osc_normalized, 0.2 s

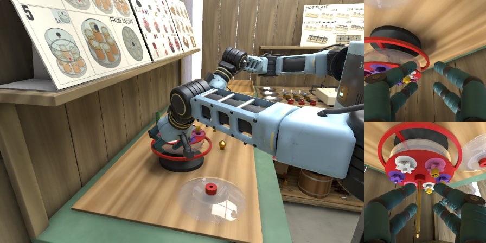R 551 -17 188, 48 47 -74, -72 70 -2, 25, tips 18 -21 131, 19 21 131, -19 21 131, -19 -20 131. L 609 152 146, 43 -52 -74, 77 64 0, 24, tips 18 20 131, 19 -20 131, -19 -20 131, -19 21 131. Base. Camera 427 691 427, 23 -90 -36, -97 -24 -1

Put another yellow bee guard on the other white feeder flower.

[0.058, -0.266, -0.011, -0.002, -0.009, -0.157, 0.54, 0.000, 0.000, 0.000, 0.000, 0.000, 0.000, 0.000, 0.000, 0.000, 0.000, 0.000, 0.000, 0.000, 0.000, 0.000, 0.000, 0.000, 0.000, 0.56, 0.000, 0.000, 0.000, 0.000, 0.000, 0.000, 0.000, 0.000, 0.000, 0.000, 0.000, 0.000, 0.000, 0.000, 0.000]
